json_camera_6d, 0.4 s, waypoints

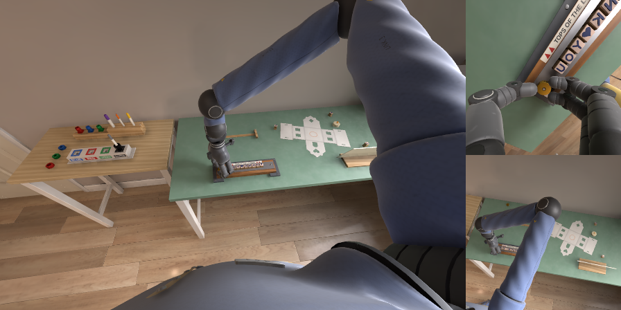R -60 69 806, 0 63 78, 61 62 -50, 18, tips 0 -22 158, 15 18 160, -15 19 160. Base. Camera 1502, 0 -62 -78
{"arm": {"position": [-0.060, 0.069, 0.806], "rotation": [0.794, -0.477, 0.378, 0.608, 0.617, -0.499], "gripper": 0.018, "thumb": [0.000, -0.022, 0.158], "index": [0.015, 0.018, 0.160], "middle": [-0.015, 0.019, 0.160]}, "base": [0.000, 0.000, 0.000]}

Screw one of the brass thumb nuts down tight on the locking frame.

{"arm": {"position": [-0.058, 0.069, 0.806], "rotation": [0.994, 0.090, -0.070, -0.114, 0.774, -0.623], "gripper": 0.000, "thumb": [0.000, -0.013, 0.154], "index": [0.015, 0.010, 0.157], "middle": [-0.015, 0.010, 0.157]}, "base": [0.000, 0.000, 0.000]}
